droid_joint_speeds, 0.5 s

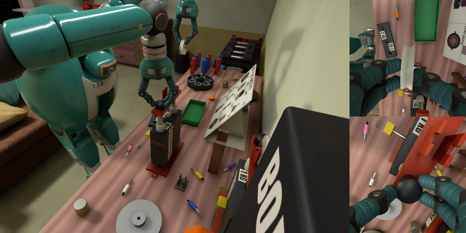R joints 100 58 -71 100 104 -89 33, 459 -123 313, 3 9 -100, 85 52 7, 23, tips 0 -20 145, 12 20 147, -12 20 147. L joints 139 71 -110 102 -52 87 48, 413 214 413, -3 0 -100, 100 -1 -3, 9, tips 0 12 145, 12 -13 146, -12 -13 146. Torso joints 481. Base. Camera 675 -569 623, -28 75 -60, 93 37 4

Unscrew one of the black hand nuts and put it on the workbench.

[-0.12, -0.05, 0.18, -0.05, -0.03, -0.13, -2.25, 0.94, 0.000, 0.000, 0.000, 0.000, 0.000, 0.000, 0.000, 0.000, 0.000, 0.01, 0.01, 0.00, 0.01, 0.00, 0.01, 0.00, 1.00, 0.000, 0.000, 0.000, 0.000, 0.000, 0.000, 0.000, 0.000, 0.000, -0.002, 0.000, 0.000, 0.000]
